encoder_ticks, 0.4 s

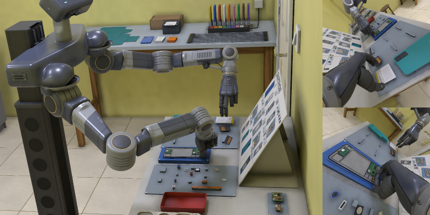R joints 31 70 -81 71 100 -68 -57, 522 -56 14, 0 2 -100, 1 100 2, 0, tips 18 40 105, 19 50 107, 7 44 69, -10 41 61, -21 40 55. L joints 34 77 -64 37 100 -95 -91, 590 258 58, 0 -3 -100, 5 100 -3, 65, tips 15 -7 124, 24 -87 126, 6 -87 125, -10 -41 66, -22 -39 60. Torso joints 495. Base. Camera 700 -1602 895, -19 90 -40, 98 17 -8
2406,2844,1121,2857,3183,1269,1397,0,18,40,105,19,50,107,7,44,69,-10,41,61,-21,40,55,2436,2920,1314,2470,3188,962,1017,65,15,-7,124,24,-87,126,6,-87,125,-10,-41,66,-22,-39,60,495,0,0,2048

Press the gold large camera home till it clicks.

2460,2857,1124,2891,3198,1240,1386,0,18,34,106,19,60,107,7,44,73,-10,42,64,-21,40,57,2438,2920,1314,2474,3188,963,1019,66,15,-6,124,24,-87,126,6,-88,125,-10,-41,66,-21,-39,60,495,0,0,2048
